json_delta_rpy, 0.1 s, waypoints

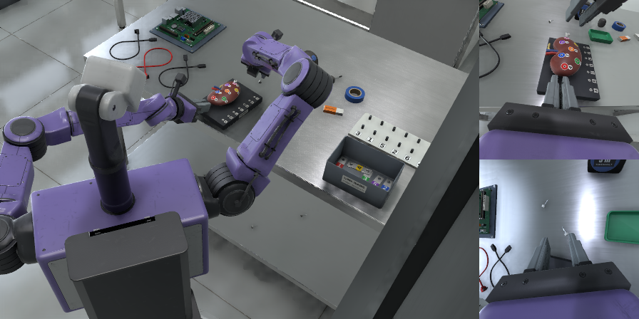R 575 -505 872, 52 -23 -82, -66 -72 -22, 38. L 499 -306 840, 41 -77 -49, -88 -47 0, 8. Camera -596 -8 1913, 61 -24 -76, -32 -95 4

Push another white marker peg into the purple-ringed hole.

{"right": {"position": {"x": 5.3, "y": -11.7, "z": -9.0}, "rotation": {"roll": -14.4, "pitch": -3.9, "yaw": 13.5}}, "left": {"position": {"x": -0.4, "y": -0.6, "z": -2.9}, "rotation": {"roll": 0.4, "pitch": 0.1, "yaw": 0.0}, "grip": 0.10}}
